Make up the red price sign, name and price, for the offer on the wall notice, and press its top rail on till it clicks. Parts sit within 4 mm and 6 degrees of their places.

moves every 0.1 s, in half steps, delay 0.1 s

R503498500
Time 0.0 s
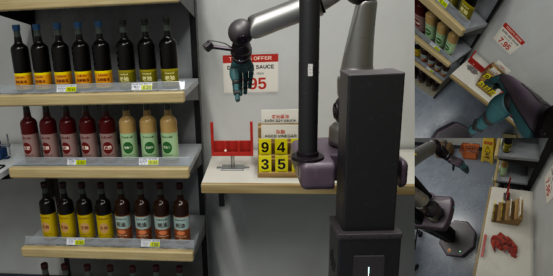C516 R523569619500600500505500600096t515488623i521606624m504606625r487607622l472604602e607490572

hold
Ri501500500r500489501l500498501
Ri502500500m501500500r500458494l502476507
Rm502500500r502436467l506446496
Rm502500500r503448447l507438468
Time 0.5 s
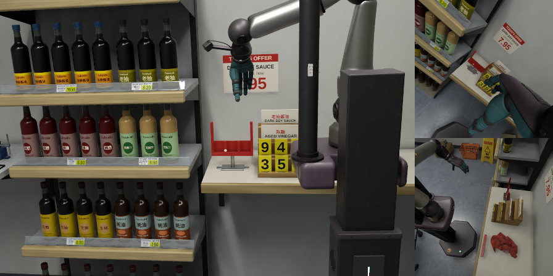C516 R523569619500600500505500600096t515488623i523605624m505606625r488564614l474578609e607490573

Ri501500500r502475456l504461454
Rl502488462
Rl500500484
Rt500501500i500499500m500499500r500501495l501501494
R507500510t500512501i500485501m500488500
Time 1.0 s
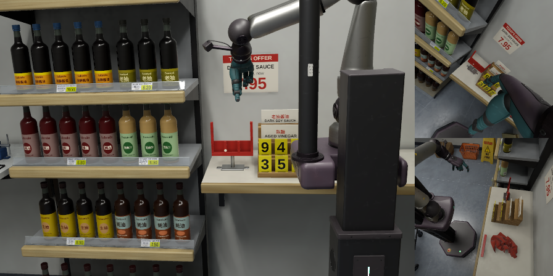C516 R523569619500600500505500600096t515488623i524605624m506606625r490539570l478539561e607490573

R512502526i500485501
R522512551501500502500t500514501i500487500m500488500
R531526577t500512500i500489500m500488500
R538540597501502502500t500513500i500488500m500488500
R544548610502502503500t500513500i500488500m500488500
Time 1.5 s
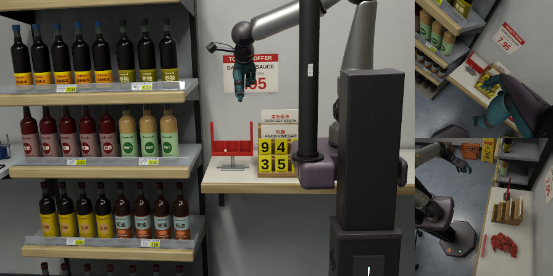C516 R527573630500600500505500600062t515508624i524583625m506587625r490540567l479539559e607490574

R546552616502504503500t500512500i500488500m500488500
R546554616502504503500t500510500i500488500m500488500
R544558614502504503500t500509500i500488500m500488500
R544558614504502505500t500509500i500495500m500488500
R544560614504502505500t500510500i500495500m500495500
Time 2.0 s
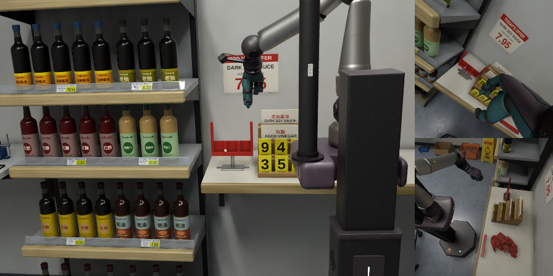C516 R535585656497600501507499600029t515523625i524566626m506568626r490540567l479539559e608491593

R546560613504504505500t500504500m500495500e514524598
R545562612504504505500t500504500
R546562613504504505500t500504499i500497499m500496499r500500499
R543562613504504505500t501514496i499493498m500492497r500500497l500500498
R542564611t500501500i500501500m501500500r500500499l500499500
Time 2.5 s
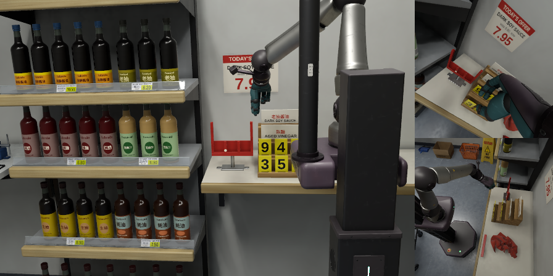C516 R544597678495600503509498600016t515531624i524562625m506563625r490540566l479539559e610496610

R542566609502502503500i500502501m500502501e511548590
R542570609504502502500r500500501l500500501e512554589
R541572600505504504500e510556583
R534572587
R526564563
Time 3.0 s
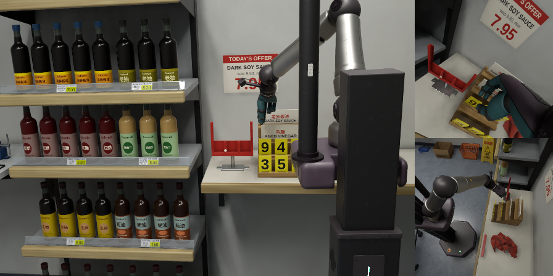C516 R552614703492600504512496599017t515531624i523563626m506563625r490540566l478539559e612509632

R515554539
R509536518
hold
hold
hold
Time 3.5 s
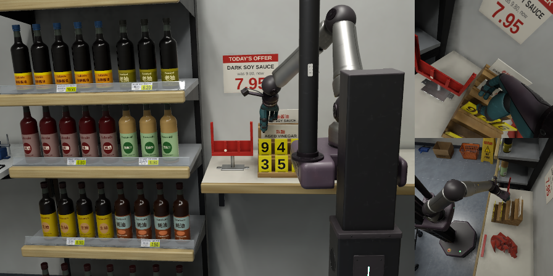C516 R554622708492600505512496599017t515531624i523563626m506563625r490540566l478539559e612513638

hold
hold
hold
R504496495
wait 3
R503500498
R506506498
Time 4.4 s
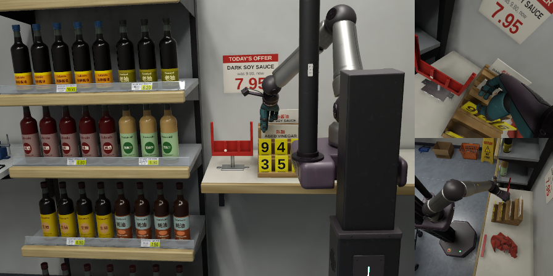C516 R554621708492600505512496599017t515531624i523563626m506563625r490540566l478539559e612513637

R508516497
R508524497500502500500
R505532496
R505542496
R505552496
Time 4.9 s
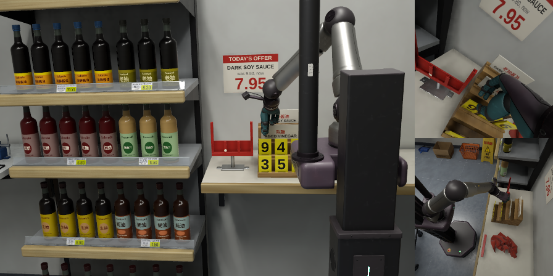C516 R555627708492600505513496599017t515531624i523563626m506563625r490540566l478539559e611516640

R503550498
R500540497
R500522497
hold
hold
